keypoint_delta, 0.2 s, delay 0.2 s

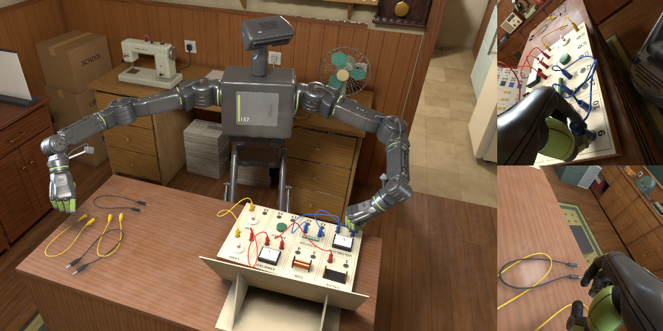R -570 911 1014, 0 100 0, 35 0 -94, 12, tips 17 28 106, 17 67 107, 6 43 74, -10 41 66, -21 39 60. L 376 984 1012, -1 100 0, 100 1 -8, 0, tips 14 -35 124, 16 -56 126, 7 -45 63, -10 -43 56, -22 -42 51. Base. Camera 1827, 1 58 82, 100 -1 0

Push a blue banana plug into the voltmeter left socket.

R500500500502500496499500504t500499500i500500500m500500500r500500500l500500500 L501518501497499502506499501t503476491i505526488m500500500r500501500l501501501 B500500500
